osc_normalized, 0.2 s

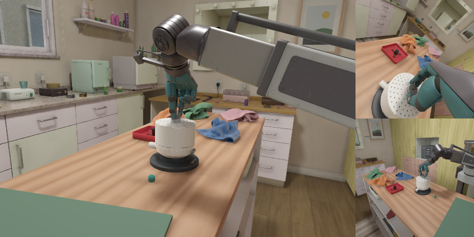R 643 -188 150, 1 -1 -100, 15 -99 1, 23, tips 15 27 122, 24 65 123, 6 66 123, -8 30 72, -18 31 64. Base. Camera 368 434 284, 39 -90 -22, -92 -40 3

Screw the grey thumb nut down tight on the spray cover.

[0.000, 0.000, 0.000, 0.004, 0.005, -0.027, 0.84, 0.002, 0.012, -0.003, 0.000, 0.000, 0.000, 0.000, -0.008, 0.000, 0.000, 0.000, 0.000, -0.002, 0.000, 0.007, 0.000, 0.000, 0.000]
